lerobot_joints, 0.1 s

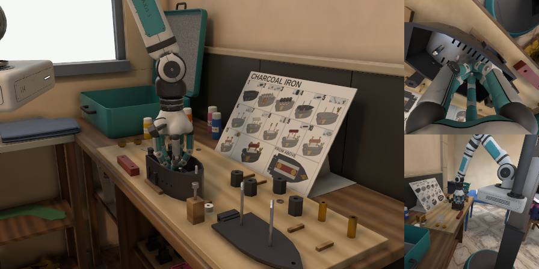R joints -3 39 121 0 21 -95, 490 21 70, 0 0 -100, -14 99 0, 8, tips 0 -11 147, 11 -3 147, 7 10 148, -8 10 148, -12 -4 148. Torso joints 768. Base. Camera 473 -900 428, 10 95 -29, 99 -10 -1
{"j1.pos": -2.8, "j2.pos": 38.5, "j3.pos": 120.7, "j4.pos": -0.1, "j5.pos": 20.9, "j6.pos": -95.2, "grip.pos": 5, "thumb_x.pos": 0.0, "thumb_y.pos": -11.3, "thumb_z.pos": 146.7, "index_x.pos": 10.7, "index_y.pos": -2.9, "index_z.pos": 147.4, "middle_x.pos": 6.8, "middle_y.pos": 9.5, "middle_z.pos": 147.7, "ring_x.pos": -7.5, "ring_y.pos": 9.8, "ring_z.pos": 147.6, "little_x.pos": -11.7, "little_y.pos": -3.7, "little_z.pos": 147.7, "t1.pos": 768.2, "forward.pos": 0.0, "left.pos": 0.0, "turn_left.pos": 0.0}

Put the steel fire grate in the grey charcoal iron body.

{"j1.pos": -2.8, "j2.pos": 38.5, "j3.pos": 120.7, "j4.pos": 0.0, "j5.pos": 20.9, "j6.pos": -95.2, "grip.pos": 13, "thumb_x.pos": 0.0, "thumb_y.pos": -18.4, "thumb_z.pos": 146.2, "index_x.pos": 17.7, "index_y.pos": -5.9, "index_z.pos": 146.4, "middle_x.pos": 10.7, "middle_y.pos": 15.4, "middle_z.pos": 146.8, "ring_x.pos": -10.6, "ring_y.pos": 14.9, "ring_z.pos": 146.5, "little_x.pos": -17.7, "little_y.pos": -5.7, "little_z.pos": 146.7, "t1.pos": 768.1, "forward.pos": 0.0, "left.pos": -0.1, "turn_left.pos": 0.0}
